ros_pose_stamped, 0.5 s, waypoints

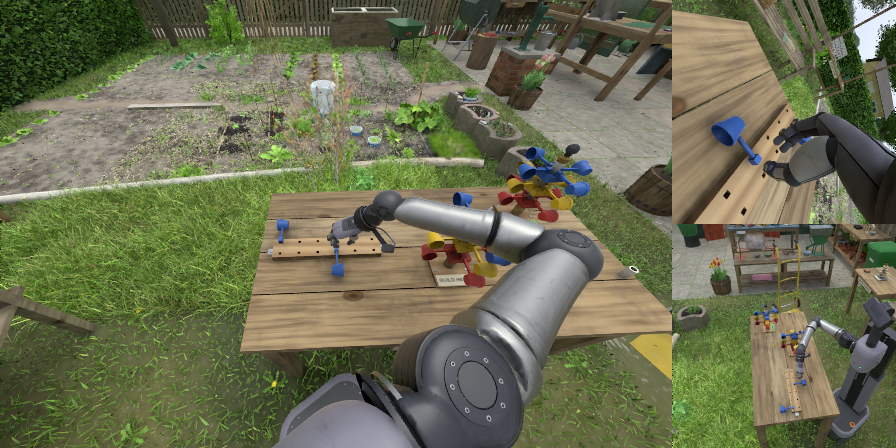R 420 -266 116, 19 -12 -98, 50 86 -1, 22, tips 13 22 104, 20 56 105, 5 56 105, -8 34 55. Base. Head -33 50. Camera 115 -44 650, 54 -35 -77, -54 -84 0
pose: {position: {x: 0.4196, y: -0.2660, z: 0.1156}, orientation: {x: 0.258, y: 0.960, z: -0.033, w: 0.105}}
gripper: {position: 0.0215}
thumb: {thumb_x: 0.0125, thumb_y: 0.0222, thumb_z: 0.1043}
index: {index_x: 0.0200, index_y: 0.0563, index_z: 0.1049}
middle: {middle_x: 0.0054, middle_y: 0.0562, middle_z: 0.1050}
ring: {ring_x: -0.0084, ring_y: 0.0336, ring_z: 0.0552}
base: {forward: 0.0000, left: 0.0000, turn_left: 0.000}
head: {pan: -0.576, tilt: 0.871}

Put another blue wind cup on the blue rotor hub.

pose: {position: {x: 0.4259, y: -0.2484, z: 0.0815}, orientation: {x: 0.262, y: 0.958, z: -0.030, w: 0.114}}
gripper: {position: 0.0218}
thumb: {thumb_x: 0.0127, thumb_y: 0.0225, thumb_z: 0.1044}
index: {index_x: 0.0200, index_y: 0.0564, index_z: 0.1049}
ring: {ring_x: -0.0084, ring_y: 0.0337, ring_z: 0.0550}
base: {forward: -0.0001, left: -0.0002, turn_left: 0.000}
head: {pan: -0.573, tilt: 0.871}
